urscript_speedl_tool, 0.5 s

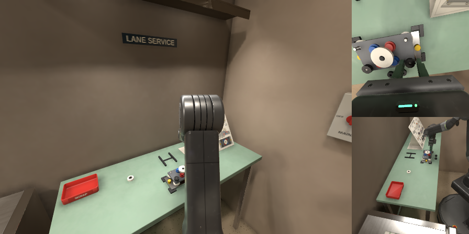R 110 546 621, 0 100 0, 89 0 45, 33. Base. Camera 606, 0 35 94, 100 0 0

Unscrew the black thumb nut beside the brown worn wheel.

speedl(in_tool([0.001, -0.001, -0.001, -0.01, -0.01, 2.24]), a=5)
rq_move(179)
set_base([0.000, 0.000, 0.000])
